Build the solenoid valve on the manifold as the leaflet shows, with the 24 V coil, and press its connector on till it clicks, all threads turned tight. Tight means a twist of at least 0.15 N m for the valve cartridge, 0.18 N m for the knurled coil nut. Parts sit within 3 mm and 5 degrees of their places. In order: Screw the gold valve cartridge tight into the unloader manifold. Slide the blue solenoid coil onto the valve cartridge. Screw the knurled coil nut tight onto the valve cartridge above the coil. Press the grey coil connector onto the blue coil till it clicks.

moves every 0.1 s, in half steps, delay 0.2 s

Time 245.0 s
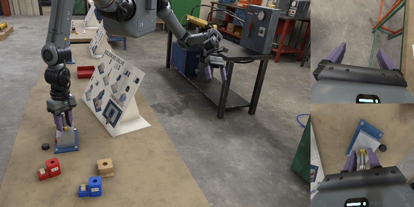C527 R418639460500600500454500411035e433496475 L591625576513573433410481461094e554597687

R500498500500394500500
R500498500500394500500
R500500500500402500500
R500500500500440500500
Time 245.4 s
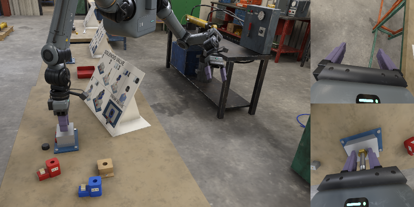C527 R418639460500600500533500405035e438496473 L591625576513573433410481461094e554597687

R500500500500480500500
hold
R500500500500500500465
hold
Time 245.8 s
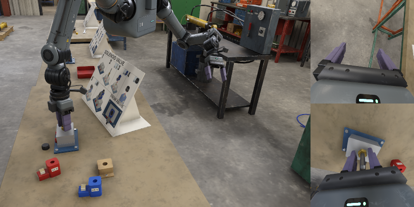C527 R418639460500600500572500430035e441497472 L591625576513573433410481461094e554597687

hold
hold
hold
hold
R498500500500508500500
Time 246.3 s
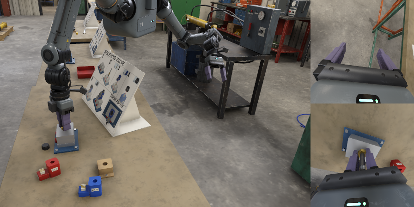C527 R418639460500600500572500431024e441497472 L591625576513573433410480461094e554597687

R498500500500544500500
R498500500500584500500
R498500500500602500500
R498500500500606500500
